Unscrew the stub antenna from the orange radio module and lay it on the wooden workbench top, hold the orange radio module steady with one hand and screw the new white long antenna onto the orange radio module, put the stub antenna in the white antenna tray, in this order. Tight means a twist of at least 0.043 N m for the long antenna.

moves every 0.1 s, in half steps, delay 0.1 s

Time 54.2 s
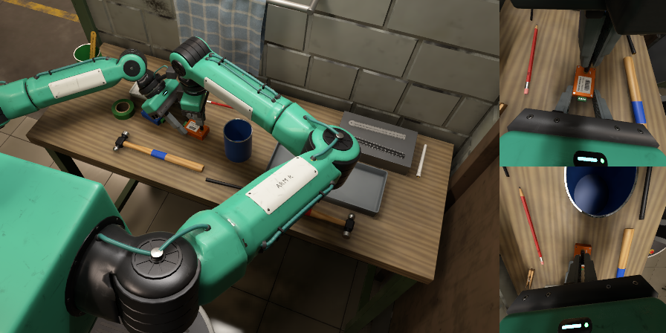C558 R468713419500600500492500400007e538662357 L461724424560574469454499411039e341691407

R499498498500388500500
R500498500500388500500e501484504
R500498500500388500500
R502498499500388500500
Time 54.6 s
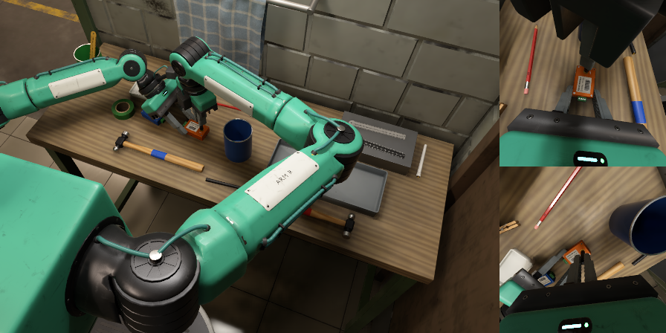C558 R468713419500600500569500428007e539658358 L461724424560574469454499411039e340691407

R500498497500388500500e501482504
R500498497500388500500
R500498500500388500500
R500498500500390500500e496484508
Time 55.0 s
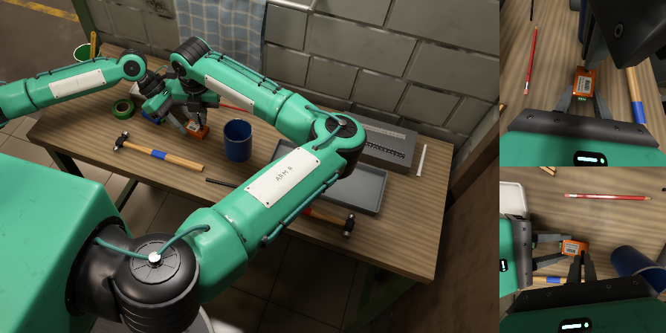C558 R468713419499600500599501514007e540654358 L461724423560574468454499411039e341691407

R500498500500390500500
R499498498500388500500
R500498497500388500500
R502498499500388500500e498486504
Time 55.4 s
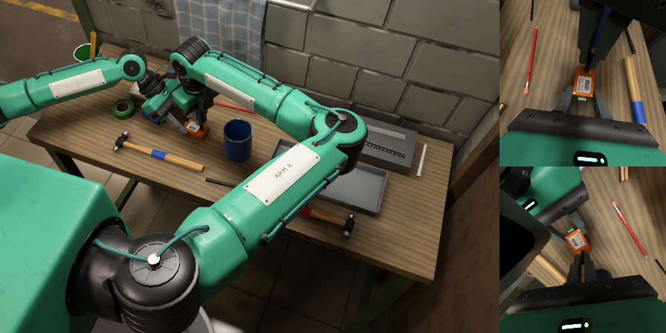C558 R468713419499600500565501576007e540652359 L461724423560574468454499411039e341691407

R500498500500390500500
R500498500502390499500
R500498500502388499500e498488504
R502498499500388500500
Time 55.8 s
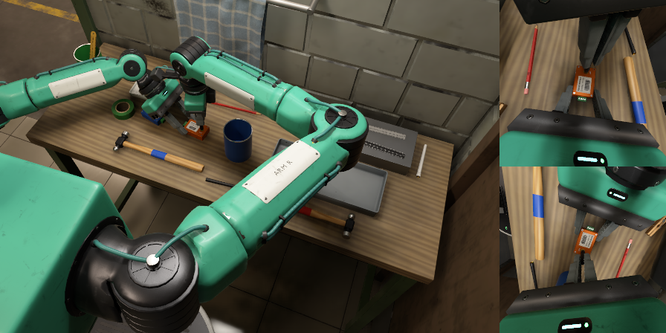C558 R468713419499600500487500599007e540650359 L461724424560574469454499411039e341691407

R502498499500388500500
R500498500502390499500e498490504
R500498500503390500500
R500496500500388500500
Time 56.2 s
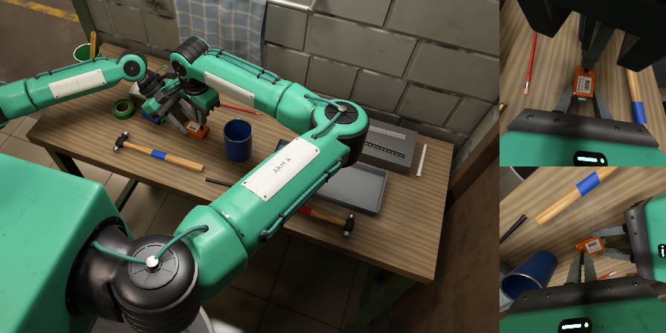C558 R468713419500600500418500557007e540647359 L461724424560574469454499411039e341691407

R502498499500388500500e497486505
R500498500501388502500
R500498500501390502500
R500498500501390502500
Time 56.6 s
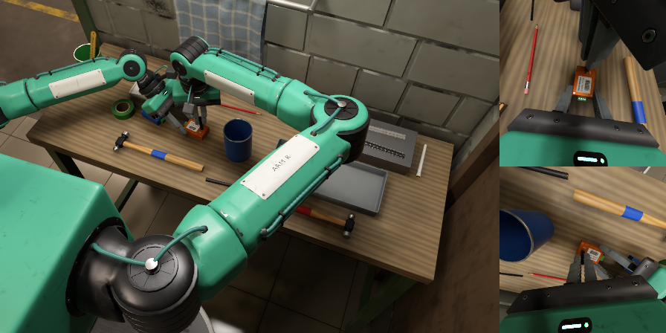C558 R468713419499600499405499467007e540645360 L461724424560574469454499411039e341691407

R500498500502414499500
R499498498502458499500e498494501
R499498498500488500500
hold
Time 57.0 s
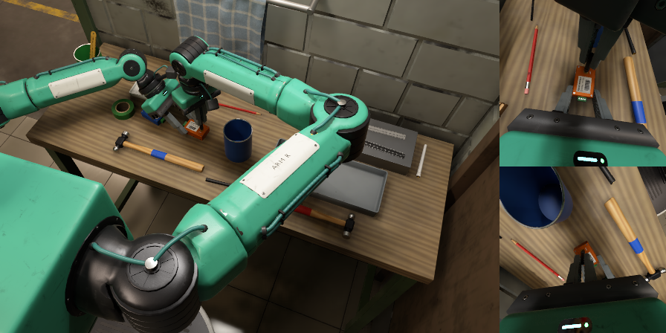C558 R468713419500600500425500433007e540644360 L461724424560574469454499411039e340691407

hold
R500498500500502500515
R500498500500502500509
hold
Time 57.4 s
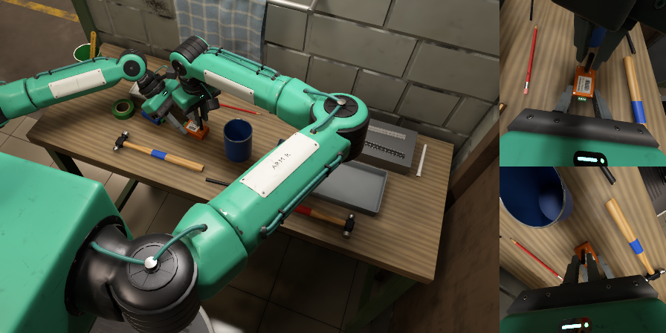C558 R468713419500600499426499433022e540644360 L461724423560574468454499411039e341691407

hold
hold
hold
R500498497502524499500
R500498497502570499500
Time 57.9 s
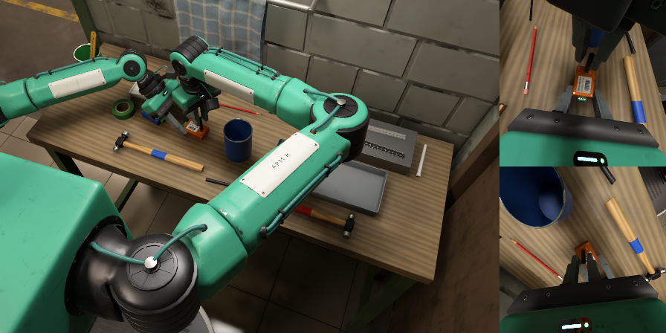C558 R468713419500600499424499435016e540644360 L461724423560574468454500411039e341691407

R499498498500600500500e500506500
R499498498500610500500
R499496498502612499500
R500498497500612497500
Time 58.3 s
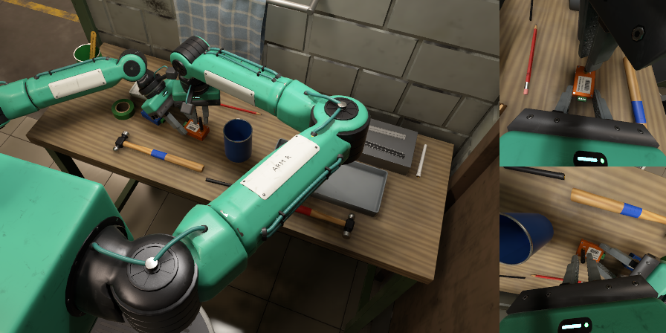C558 R468713419500600500401500513016e540646360 L461724423560574468454500411039e341691407

R499498498500610500500e495506504
R499500498500610500500
R500498497500612500500
R500498497499612498500
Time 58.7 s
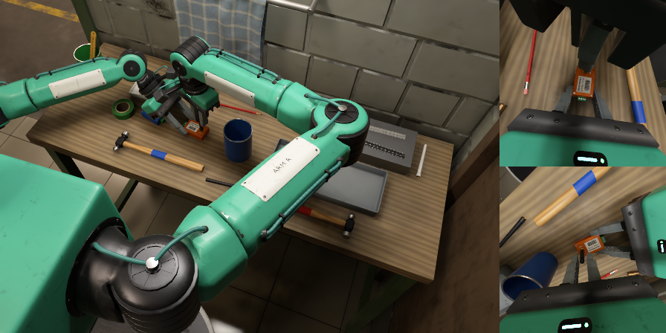C558 R468713419499600500435500576016e540647360 L461724423560574468454500411039e341691407

R499498498499612498500
R497498500502612499500e497510500
R499498498502610499500
R500498497500610500500e497510500
